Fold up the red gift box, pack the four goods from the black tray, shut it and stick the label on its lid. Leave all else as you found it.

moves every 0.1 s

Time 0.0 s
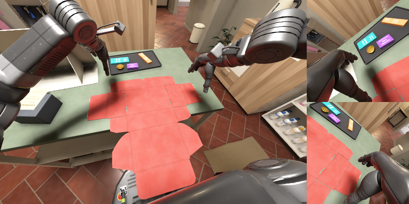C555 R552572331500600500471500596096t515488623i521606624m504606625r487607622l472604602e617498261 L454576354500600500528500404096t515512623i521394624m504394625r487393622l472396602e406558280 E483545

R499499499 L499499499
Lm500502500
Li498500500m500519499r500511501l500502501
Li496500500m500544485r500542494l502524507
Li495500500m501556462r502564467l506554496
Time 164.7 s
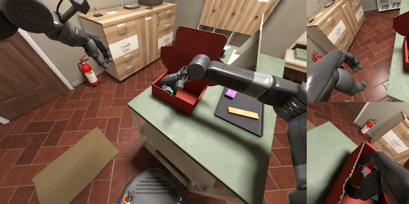C551 R522605351501600500420501560057t515511625i524583625m506584625r490540566l479539560e607557294 L455558348526596501501501400032t515477625i524430625m506430626r490459566l479461559e384523270 E500541

hold
R500489499m500498500e499492501
R500479499
R500471499
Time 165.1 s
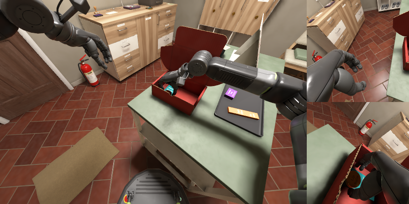C551 R522600351501600500420501560056t515511625i524583625m507582625r490540566l479539560e607554294 L455558348526596501501501400032t515477625i524430625m506430626r490459566l479461559e384523270 E500541

R500471499m500501500
R500470499
R503471497t500497500i500503500m500504500
R513479488500503500500t500491500i500508500m500509500
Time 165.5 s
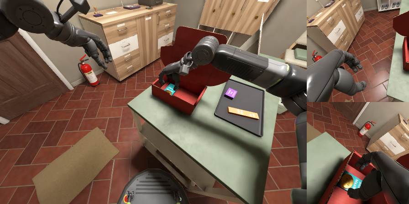C551 R523589350501600500420500560059t515510625i524584625m507584625r490540566l479539560e607550294 L455558348526596501501500400032t515477625i524430625m506430626r490459566l479461559e385524270 E500541

R525489477500507500500t500486500i500514500m500514500e525492480
R533495471500512500500t500484499i500515500m500516500
R535495470500517500500
R535495471500519500500
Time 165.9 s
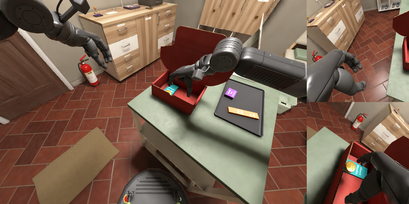C551 R535587339500600500432500574092t515493624i524601625m507601625r490540566l479539560e618547284 L455558348526596501500501400032t515477625i524430625m506430626r490459566l479461559e384524270 E500541

R535495473500520500500t500498500
R535496474499520500500
R536496475499520500500
R537496477499520500500
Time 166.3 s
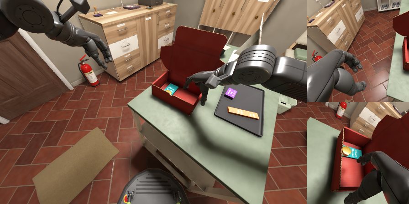C551 R548586330500600500452500588094t515492624i524601625m507602625r490540566l479539560e628547271 L455558348526596501500501400032t515477625i524430625m506430626r490459566l479461559e384524270 E500541

R538496478500520499500
R539496481500520499500
R541497484500520499500e515500466
R541498489499520500500e512500469
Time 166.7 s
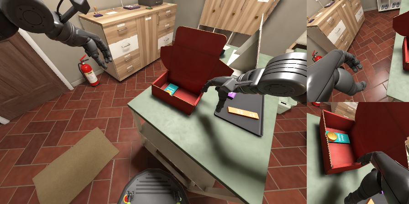C551 R566585323500600500483500598094t515492624i524601625m507602625r490540566l479539560e635548257 L455558348526596501500501400032t515477625i524430625m506430626r490459566l479461559e384524270 E500541

R542498493499520500500
R543499500499520500500
R542500506500519499500
R540502513500520499500
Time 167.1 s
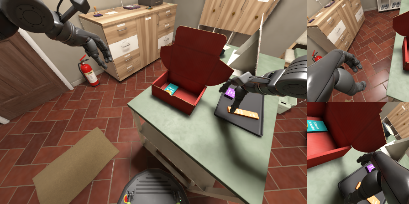C551 R583585323500600499510501599094t515492624i524601625m507602625r490540566l479539560e639549247 L455558348526596501501501400032t515477625i524430625m506430626r490459566l479461559e384524270 E500541

R538503519500520499500
R535505524500520500500
R532506527500520500500
R529506529500520499500
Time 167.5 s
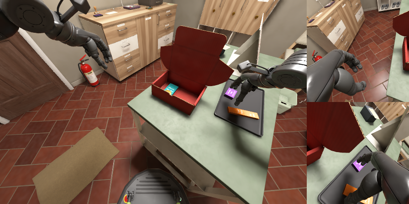C551 R597587334499600499538501592094t515492624i524601625m507602625r490540566l479539560e638550249 L455558348526597501501500400032t515477625i524430625m506430626r490459566l479461559e384524270 E500541

R528506531500520499500
R526507532501520499500e491496525
R526508533501519499500
R526508533501515499500
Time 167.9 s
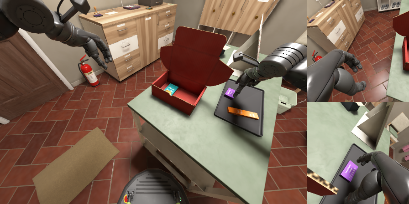C551 R607590345499600499559501581094t515492624i524601625m507602625r490540566l479539560e635549258 L455558348526597501501501400032t515477625i524430625m506430626r490459566l479461559e384524270 E500541

R524509531500510499500
R515505519
R505501507501501500500
R500499500501500500500
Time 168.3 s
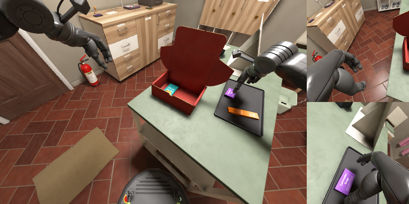C551 R614593354499600499566501575094t515492624i524601625m507602625r490540566l479539560e632549264 L455558348526597501501500400032t515477625i524430625m506430626r490459566l479461559e384524270 E500541

hold
hold
hold
R498498499
R498498499
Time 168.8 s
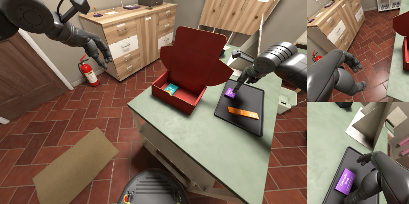C551 R614593354500600499566501575094t515492624i524601625m507602625r490540566l479539560e632549264 L455558348526596501501500400032t515477625i524430625m506430626r490459566l479461559e384524270 E500541

R498498500
hold
hold
hold
R499508499
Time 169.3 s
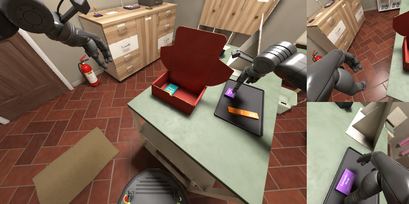C551 R613593354500600499566501575094t515492624i524601625m507602625r490540566l479539560e632549264 L455558348526596501501500400032t515477625i524430625m506430626r490459566l479461559e384524270 E500541

R499518499
R499524499501499500500
R499523500
R499521499
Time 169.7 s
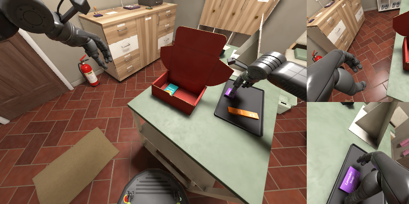C551 R613602354500600500565500576094t515492624i524601625m507602625r490540566l479539560e632552264 L455558348526596501501500400032t515477625i524430625m506430626r490459566l479461559e384524270 E500541

R499517499
R500511499
R500506499
hold
